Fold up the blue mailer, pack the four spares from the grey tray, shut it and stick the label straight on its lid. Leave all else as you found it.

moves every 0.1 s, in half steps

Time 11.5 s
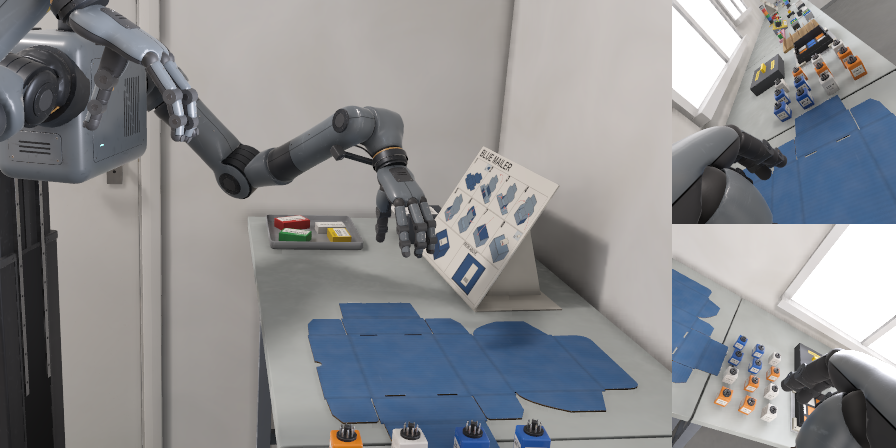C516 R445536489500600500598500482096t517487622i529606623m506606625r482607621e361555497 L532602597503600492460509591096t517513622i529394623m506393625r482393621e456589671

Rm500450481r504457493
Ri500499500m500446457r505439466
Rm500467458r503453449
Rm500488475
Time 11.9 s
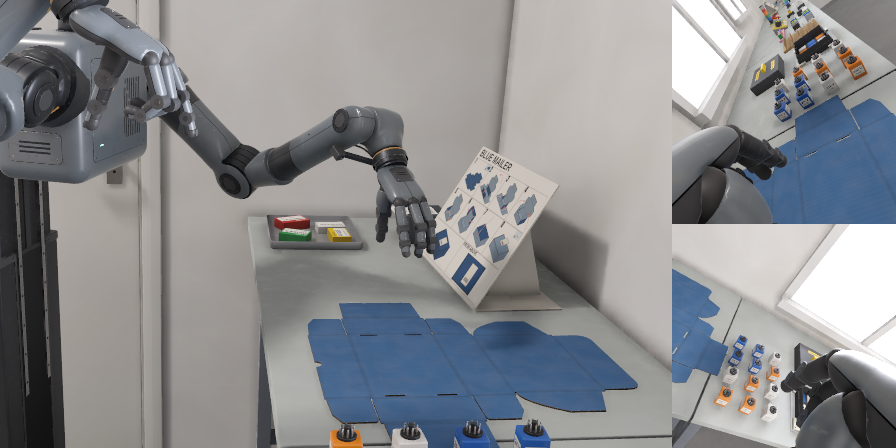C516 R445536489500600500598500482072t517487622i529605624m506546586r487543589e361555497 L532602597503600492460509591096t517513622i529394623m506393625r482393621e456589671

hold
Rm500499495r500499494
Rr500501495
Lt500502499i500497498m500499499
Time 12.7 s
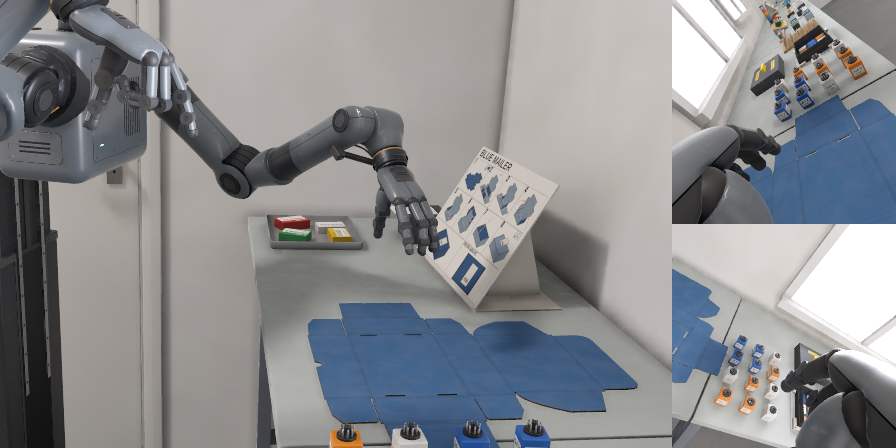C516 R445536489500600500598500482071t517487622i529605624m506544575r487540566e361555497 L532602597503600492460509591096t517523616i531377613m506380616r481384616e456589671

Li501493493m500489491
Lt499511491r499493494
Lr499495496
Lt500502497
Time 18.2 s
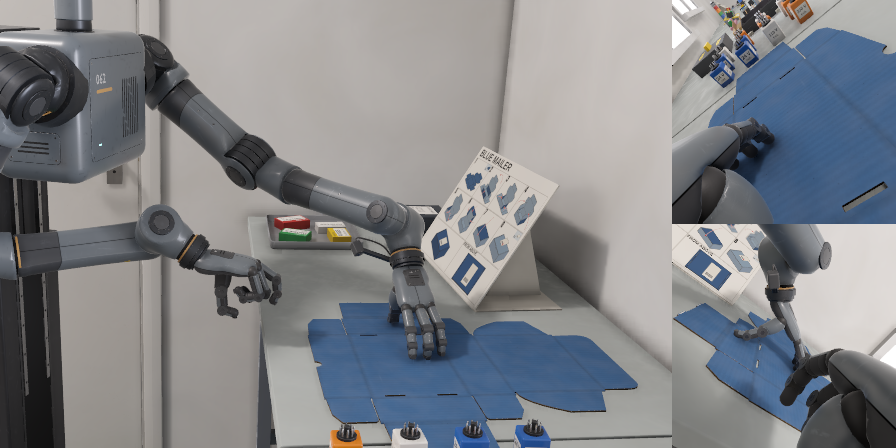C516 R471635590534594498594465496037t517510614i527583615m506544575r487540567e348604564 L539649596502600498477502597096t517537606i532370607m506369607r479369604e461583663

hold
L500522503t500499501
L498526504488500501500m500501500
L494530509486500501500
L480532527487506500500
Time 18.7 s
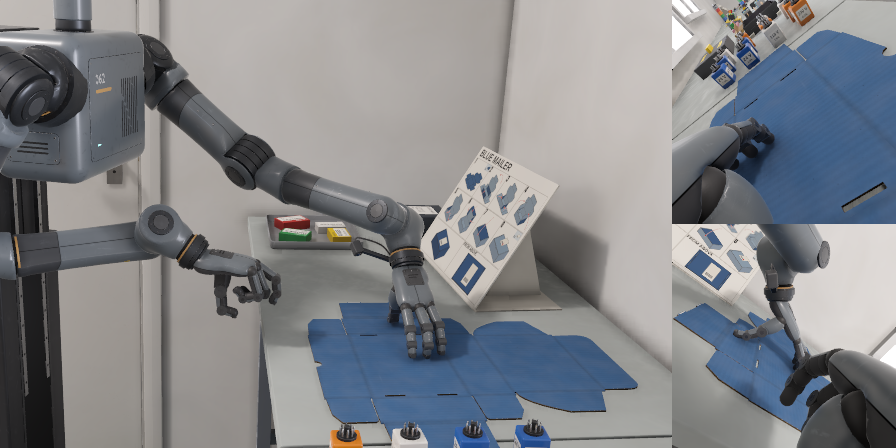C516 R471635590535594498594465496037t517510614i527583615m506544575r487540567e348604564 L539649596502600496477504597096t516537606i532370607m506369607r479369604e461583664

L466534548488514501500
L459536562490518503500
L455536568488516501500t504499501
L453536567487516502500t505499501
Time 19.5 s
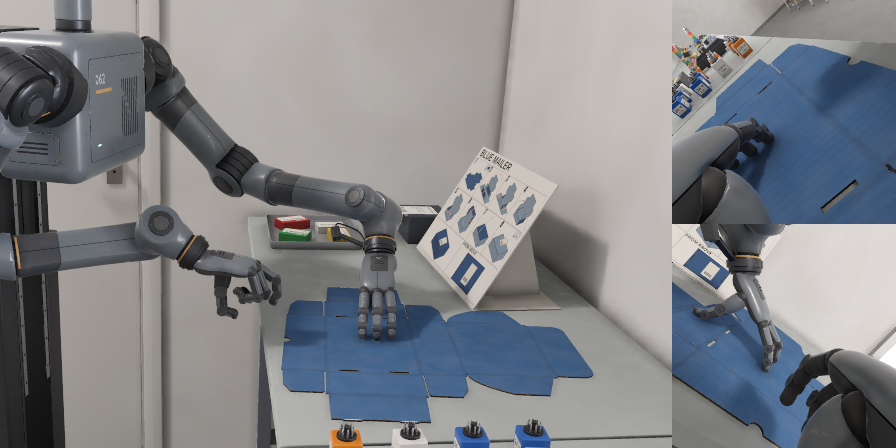C516 R471635590534594499594465496037t517510614i527583615m506544575r487540567e348604563 L523649616502600497504503600096t513537606i532370606m506368607r479369604e451592685

L459538555488514507500t510500502
L471538539t511500501
L484536522m500502501
L489536516489498508500t512500502
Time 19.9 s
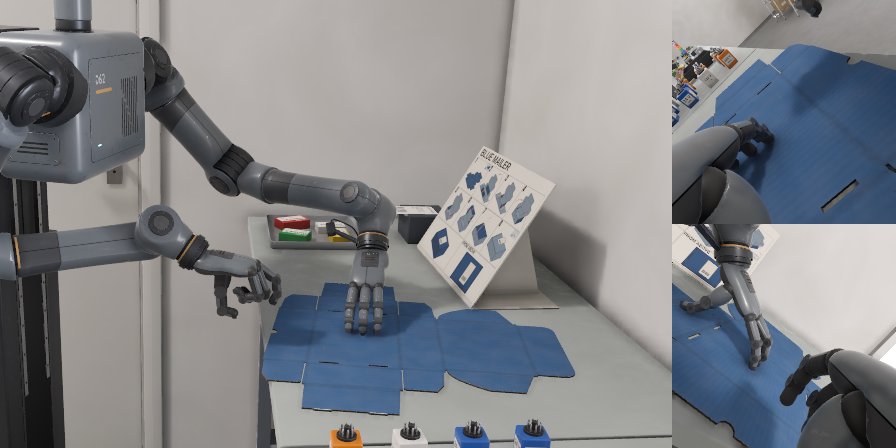C516 R471635590534594499594465496037t517510614i527583615m506544575r487540567e348604563 L519649621502600497510502599096t514537606i532370606m506368607r479369604e449593690

Lt513499502
Lm500503502
Lt513499502
L489536516488494507500
L491536519483486507500t513499502
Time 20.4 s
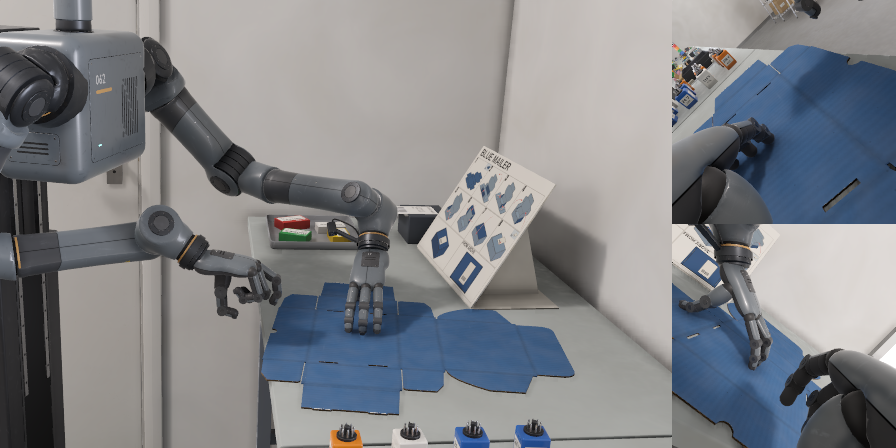C516 R471635590534594499594466496037t517510614i527583615m506544575r487540567e348604564 L519649621501600497510502599096t516537606i532370606m506368607r479369604e449593690

L493536520482478509500m500503502
L496538518483472507500t512499502
L501538512485472506500m500499499
L499538508490480507500
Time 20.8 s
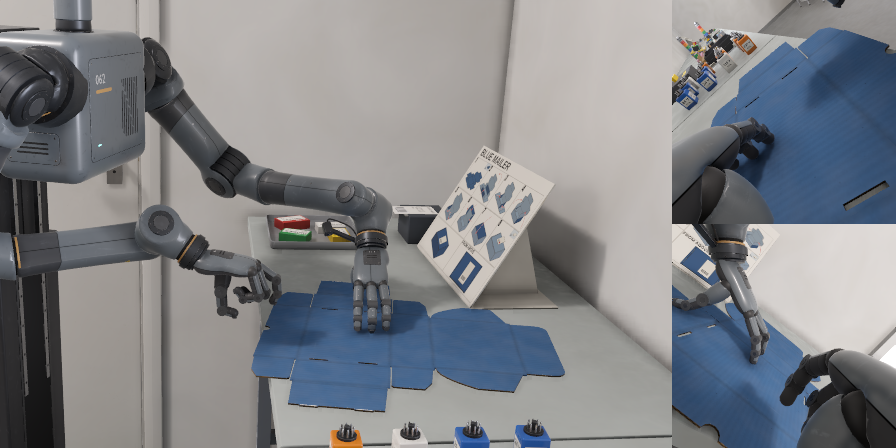C516 R471635590534594499594465496037t517510614i527583615m506544575r487540567e348604563 L521649623501600496497504600096t518538606i532370606m506370609r479369604e446595692

L493538508496490508500t510498502
L489536506494494505500t509498502
L488536507492496503500
L482536506494500505500m500502502
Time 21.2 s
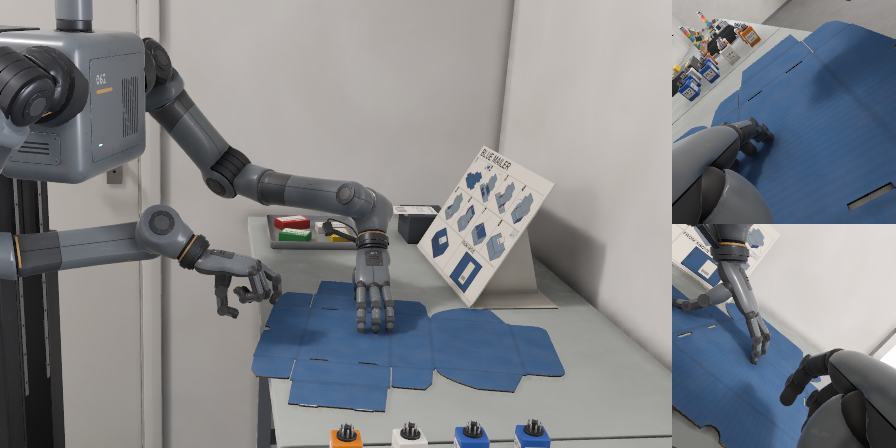C516 R471635590534594498594466496037t517510614i527583615m506544575r487540567e348604563 L521649623500600498493502600096t519538606i532370606m506368606r479369604e446595691

L476536505494504505500t508498502m500502503
L469538505494508505500i500501500
L466536505494512505500t506498502m500504503
L468536504494512505500m500505504
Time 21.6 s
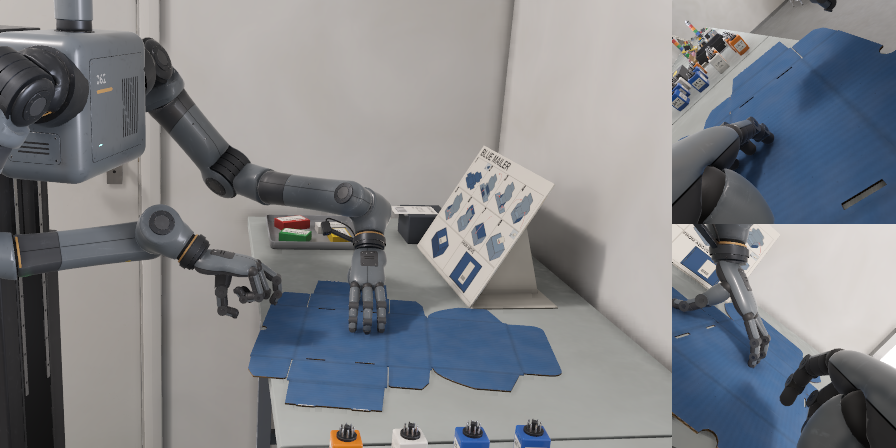C516 R471635590534594498594466496037t517510614i527583615m506544575r487540567e348604563 L518649623500600499500501600096t519538606i532370606m506365605r479369604e446595692

L472536503494510505500m500506505
L478536504494506505500t505497503i500501501m500507505
Lm500508505
Lm500509505
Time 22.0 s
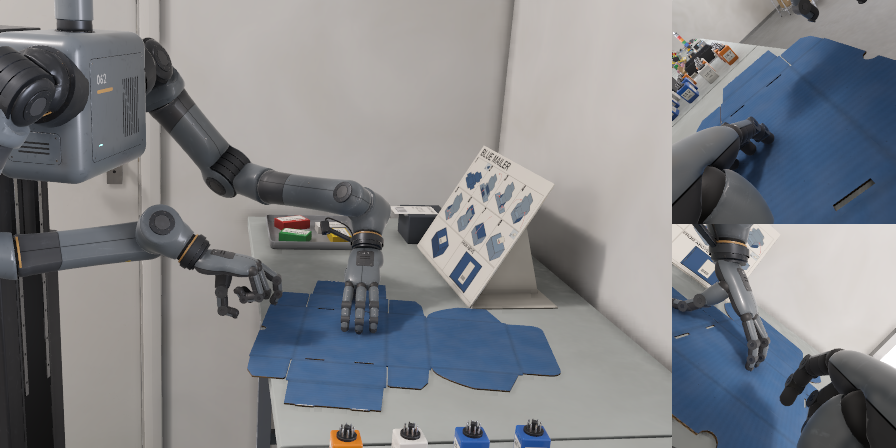C516 R471635590534594498594466496037t517510614i527583615m506544575r487540567e348604563 L516649622500600498506502600096t518538606i532370606m506365606r479369604e446595692

hold
Lm500510506
Lt505497503m500511506
Lt500499500i501494493m500492495r500504505
Li501489490m500497500r500502503
Lm500503506r500500502
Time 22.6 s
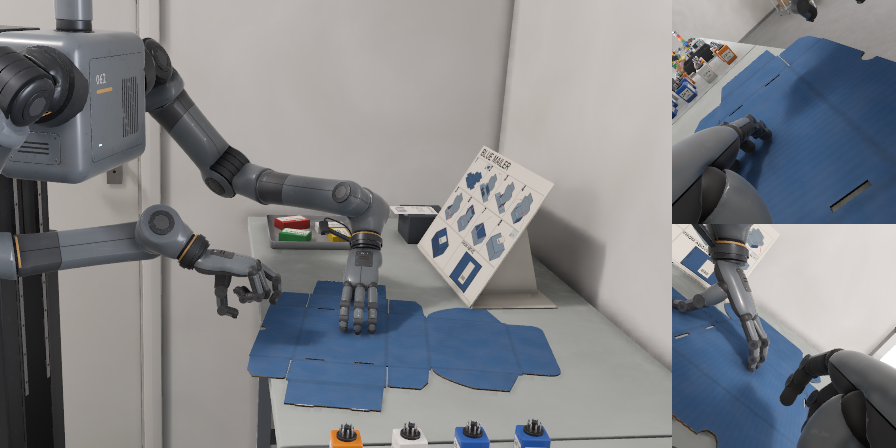C516 R471635590534594498594466496037t517510614i527583615m506544575r487540567e348604563 L516649623500600499506501600096t516537605i532367603m506363604r480370606e446595692

Li500498499m500504506r500501503
Li500500502m500504506r500503504
Li500501502m500504506r500502503
Li500501501m500504506r500500501
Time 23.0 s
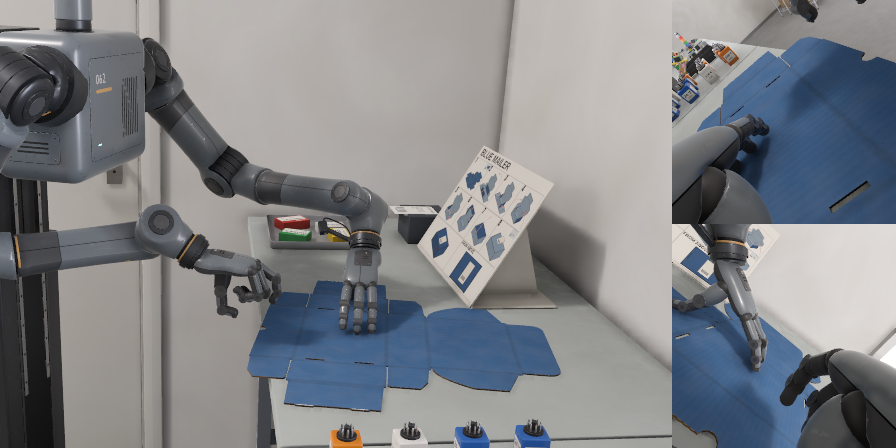C516 R471635590535594498594465496037t517510614i527583615m506544575r487540567e348604563 L516649623501600498506502600096t515537606i533361599m506361608r480370608e445595693

hold
hold
Lt503498502i500500501m500491493r499490491
Lm500488489r499488489
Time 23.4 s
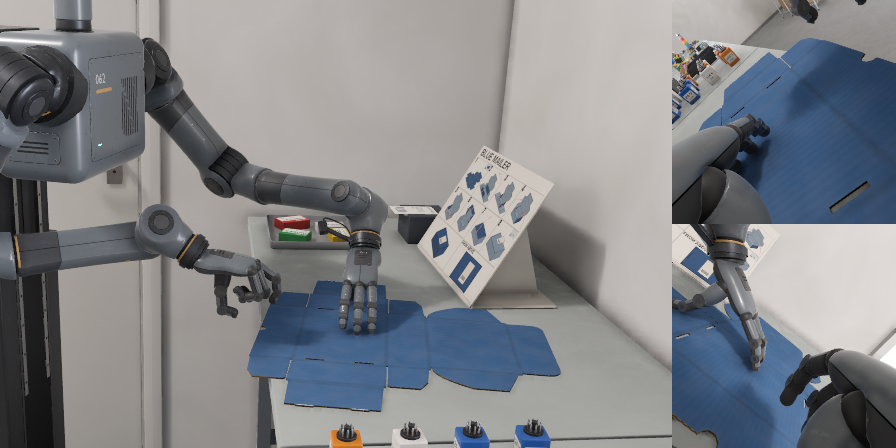C516 R471635590535594498594465496037t517510614i527583615m506544575r487540567e348604563 L516649623501600497506503600096t514537606i533362600m506361609r480369608e445595693

Lm500488489r499489490
Lt504498502m500492492r500497498
L494532502489498506500m500500501
L501532502486486505500m500504505r500502503
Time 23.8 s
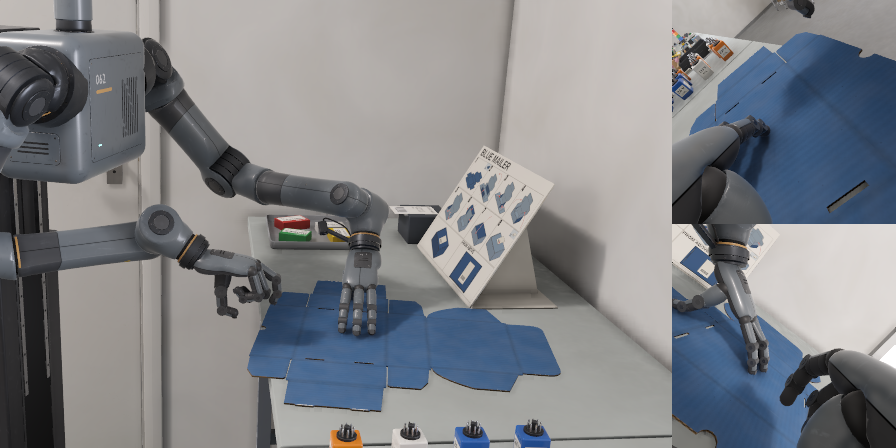C516 R471635590534594498594466496037t517510614i527583615m506544575r487540567e348604564 L515650623500600502506498600096t514537605i533362600m506347597r478357599e446595692

L508532501486476505500i500501500m500506506
L506534501492482506500m500505505
L498536501498492504500i500501500m500507507
L496534501501496504500m500510510
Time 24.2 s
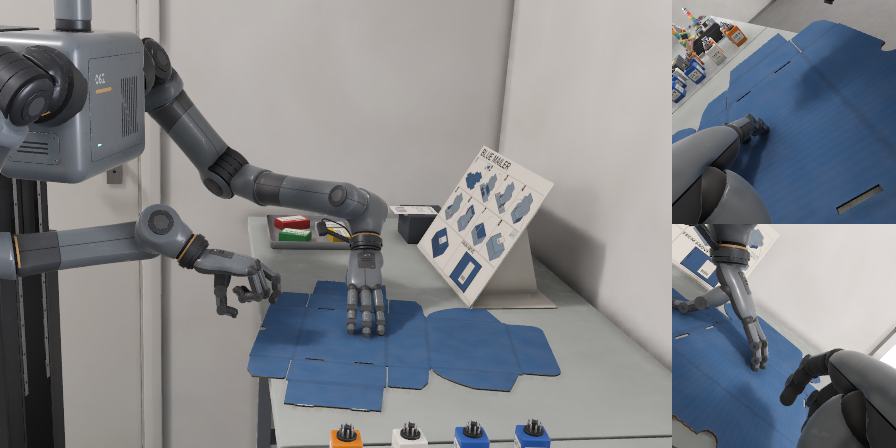C516 R471635590535594498594465496037t517510614i527583615m506544575r487540567e348604563 L517650623500600503496497600096t513537606i533362599m506350600r478358600e445595692

L496536501505496506500i500502502r500500499
L497538502506496505500
L495536504
Li500501502m500507507r500503503
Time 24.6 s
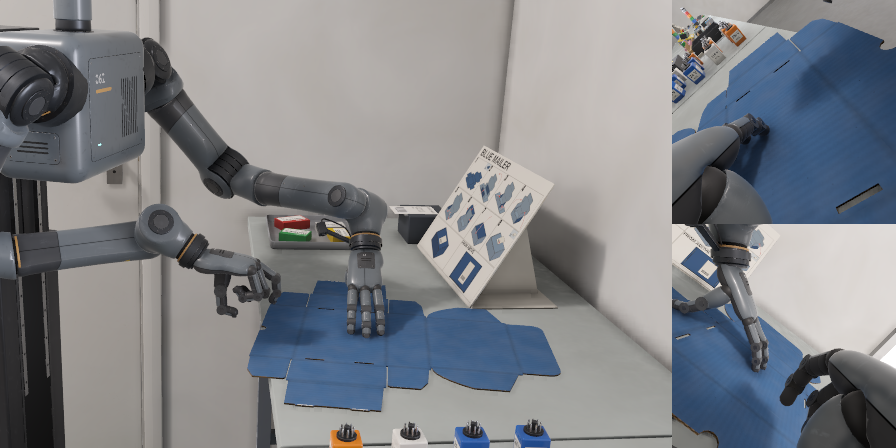C516 R471635590535594498594465496037t517510614i527583615m506544575r487540567e348604563 L517650623501600503496497600096t514537606i533361599m506349600r478357598e445595692

Li500502504m500511510
Li500503505m500513511r500503504
Li499504505r500504505
L497536502r501504505
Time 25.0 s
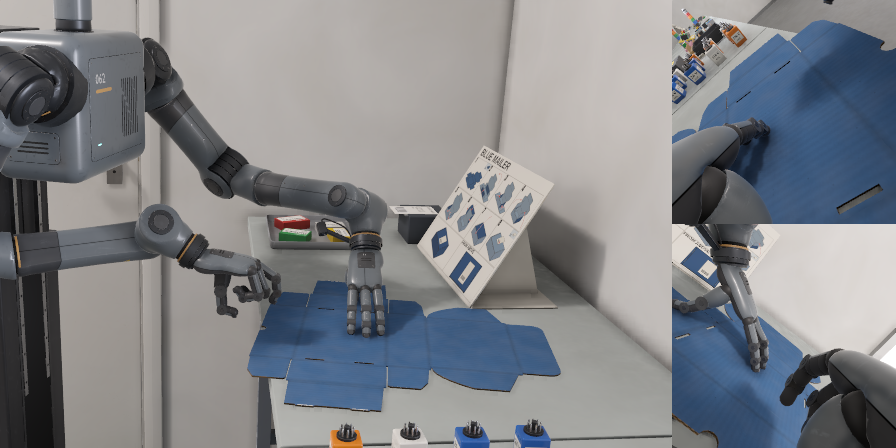C516 R471635590535594498594465496037t517510614i527583615m506544575r487540567e348604563 L517650623500600503496497600096t514537606i533361601m506351601r478359601e446595692

L496538498508502507500i500500499
L496540495509508506500
L498538491508510504500i500499498m500503504r500498498
L494538489508512507500i500499498m500505506r500496494
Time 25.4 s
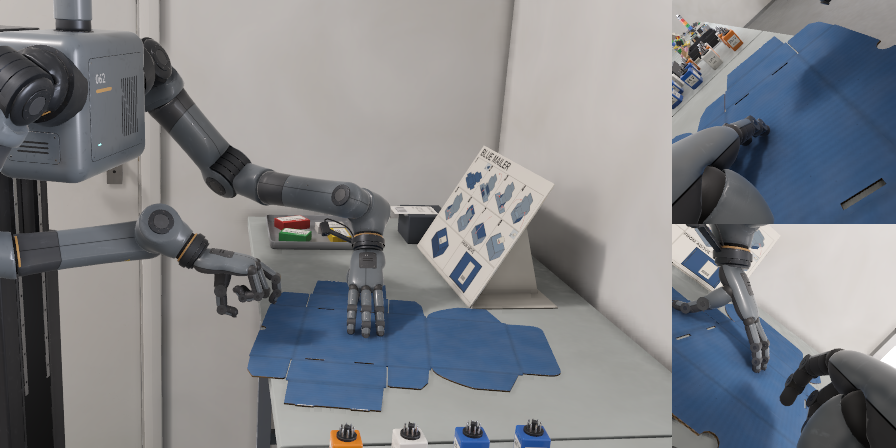C516 R471635591535594498594465497037t517510614i527583615m506544575r487540567e348604563 L518650622501600502500498600096t520538606i533361600m506351601r479359601e447594691

L493536488508514507500i500499498m500507508r500496494
R506504495 L494536489506514505500i500501499m500509509r500496494
L496536495i500503502m500510510r500501501
L494536499i500502502m500511510r500503504
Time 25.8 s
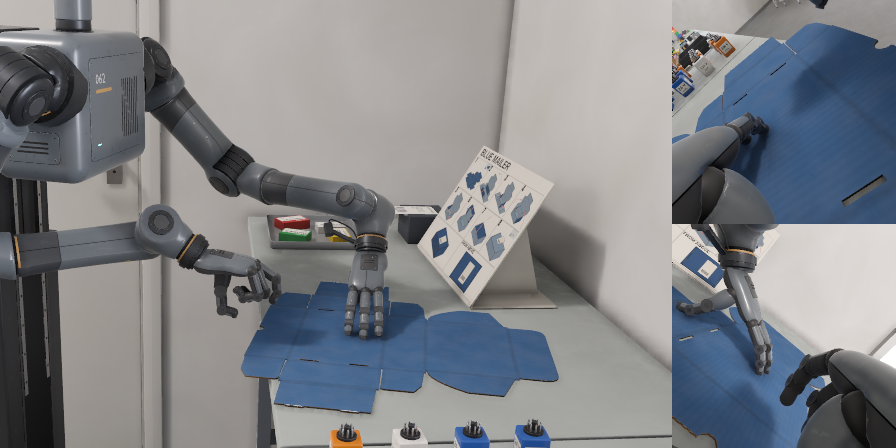C516 R471635590535594498594465496037t517510614i527583615m506544575r487540567e348604563 L518650620500600503506497600096t521538606i533361598m506350601r478355595e449593689

L492538503508504504500
L494536505508502504500
hold
hold
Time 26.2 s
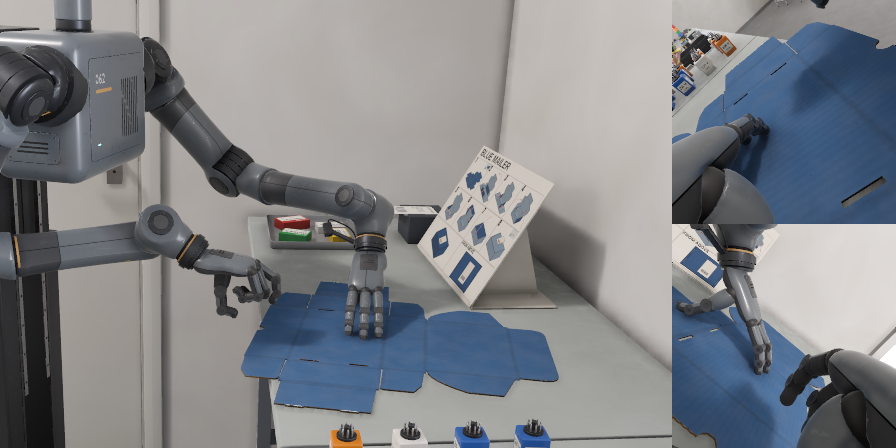C516 R471635590535594498594465496037t517510614i527583615m506544575r487540567e348604563 L518650620500600503505497600096t520538606i533362599m506350601r478357599e449594689

hold
R510536493501496502500
R517566485500492500500
R529570481501492494500
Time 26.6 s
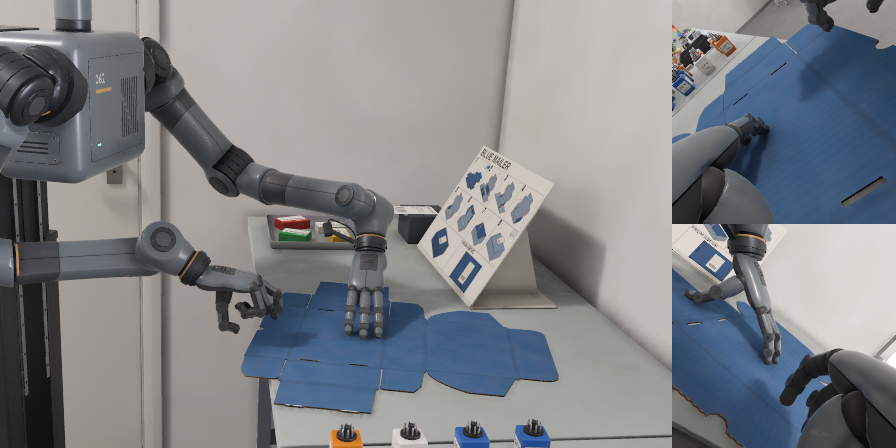C516 R472644588535594499594465500037t517510614i527583615m506544575r487540567e348604562 L518650620501600503505497600096t520538606i533362599m506350601r478358599e449594689

R537558483502492489500
R543534488500496483500e520508503
R544514492500498480500e519508509
R528506497e510504510
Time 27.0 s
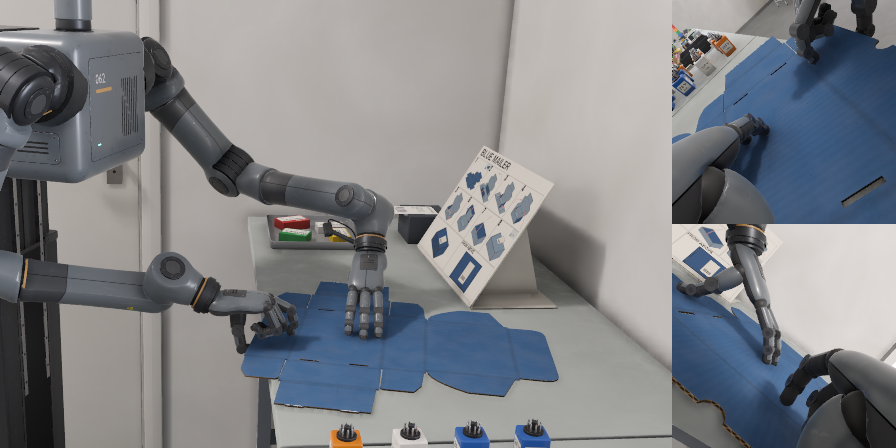C516 R480649586546589501589454502037t517510614i527583615m506544575r487540567e353606562 L518650620500600503505497600096t520538606i533362599m506350601r478358599e449594689

R512504499500500497500e502502506
R506502498 L494538505
hold
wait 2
R507504500
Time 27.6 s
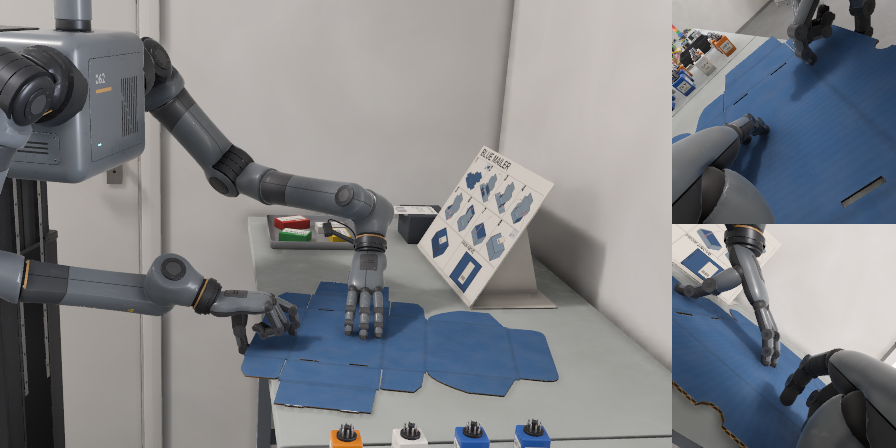C516 R481649586547588501588453502037t517510614i527583615m506544575r487540567e353606563 L518650620501600503505497600096t520538606i533362599m506350601r478358599e449594689

R509506498
R509506498
hold
hold
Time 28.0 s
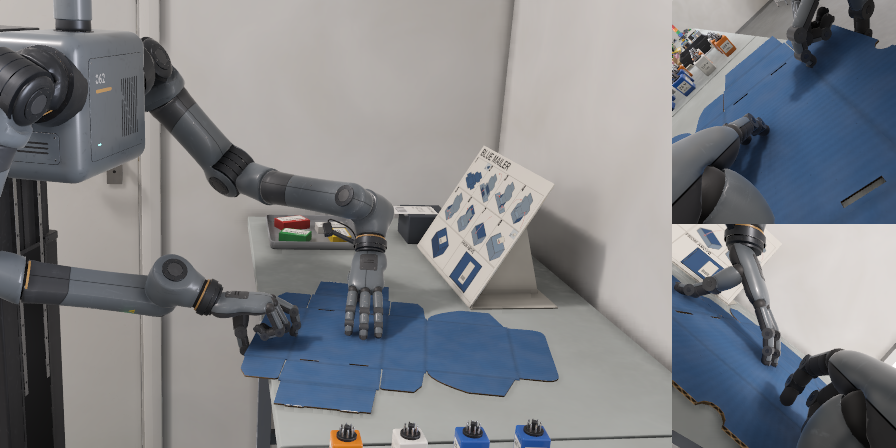C516 R482650586547588501588453502037t517510614i527583615m506544575r487540567e353606563 L518650620501600503505497600096t520538606i533362599m506350601r478358599e449594689

R516478495501502519500
R524458495501504539500
R528454501500502540500
R542446504499502523500 Li500501502m500504505r500502502
